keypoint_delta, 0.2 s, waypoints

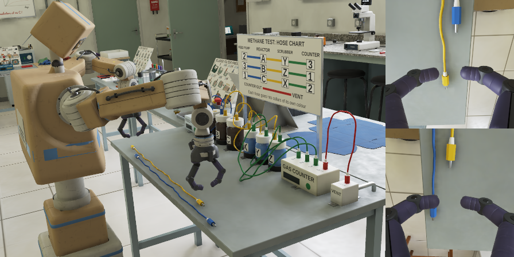R 6 552 1220, 0 100 0, 88 0 47, 26, tips 0 -22 130, 0 21 131. L -309 552 1830, 0 100 -1, -89 -1 -45, 27, tips 0 22 130, 0 -21 131. Base. Camera 629, -2 28 96, 100 7 0

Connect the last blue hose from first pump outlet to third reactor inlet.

R500500500t500500500i500501500 L499500500497500498505500502t500500499i500500500 B485467491
